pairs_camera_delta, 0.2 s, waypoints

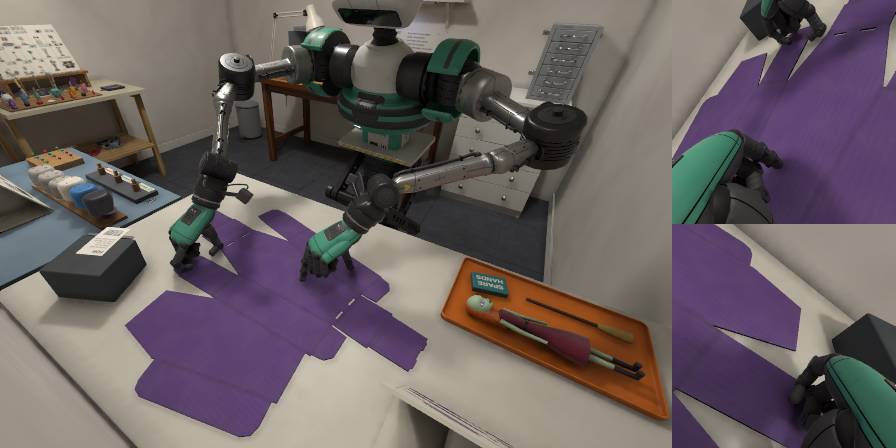R -308 90 697, -2 81 58, -58 47 -67, 27, tips 16 18 107, 16 76 108, 6 43 74, -10 40 66, -21 39 59. L -24 103 663, -4 81 59, 94 -17 28, 68, tips 15 13 123, 15 -97 126, 6 -43 74, -10 -40 66, -21 -39 59. Base. Camera 1272, 3 -81 -59

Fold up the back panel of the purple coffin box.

R: position x=+0 y=+1 z=+1 rotation rx=+0.4 ry=+0.1 rz=-0.1 grip=+9 thumb thumb_x=-1 thumb_y=-7 thumb_z=+7 index index_x=-2 index_y=+12 index_z=+9 middle middle_x=+0 middle_y=+0 middle_z=+0 ring ring_x=+0 ring_y=+0 ring_z=+0 little little_x=+0 little_y=+0 little_z=+0 | L: position x=+1 y=+4 z=+3 rotation rx=+0.5 ry=+0.6 rz=-0.8 grip=-1 thumb thumb_x=+0 thumb_y=-1 thumb_z=+0 index index_x=+1 index_y=+0 index_z=-1 middle middle_x=+0 middle_y=+0 middle_z=+0 ring ring_x=+0 ring_y=+0 ring_z=+0 little little_x=+0 little_y=+0 little_z=+0 | base forward=+0 left=+0 turn_left=+0.0
